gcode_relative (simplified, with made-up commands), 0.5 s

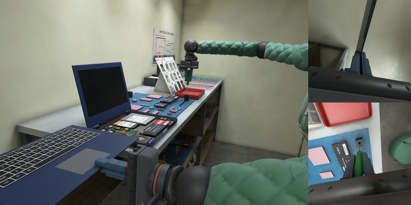R 740 -483 150, 0 0 -100, -100 -3 0, 17. L 654 613 89, 100 0 0, 0 0 100, 3. Base. Camera 392 999 343, 35 -91 -23, -93 -37 6

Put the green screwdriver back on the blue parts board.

T1 G91 G1 X-0.1 Y-5.9 Z-0.8 A-0.1 B0.0 C-1.1 S0.1
T2 G91 G1 X0.2 Y0.2 Z-0.2 A0.0 B0.0 C0.0 S0.0
